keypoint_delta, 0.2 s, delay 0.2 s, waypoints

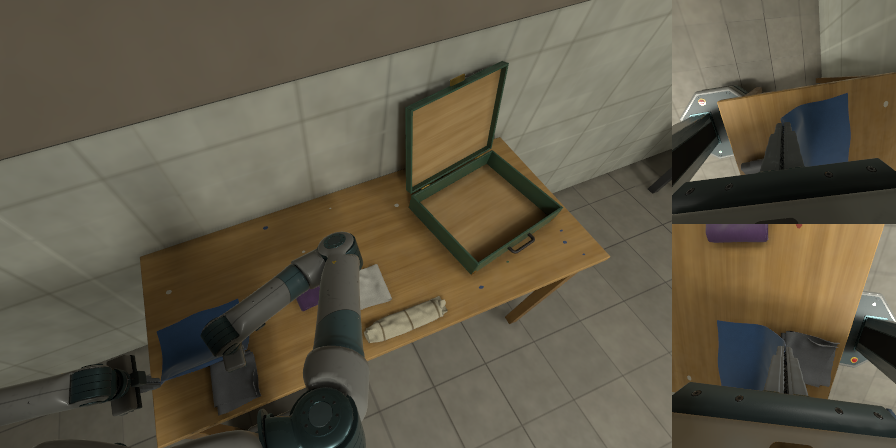R -323 1059 248, -12 99 11, 35 14 -93, 3. L -551 1058 159, 1 99 15, -36 -14 92, 3. Base. Camera 1168, -3 84 54, 100 4 0

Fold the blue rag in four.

R494500515503502493507501484 L495500514503503493506501484 B500500500
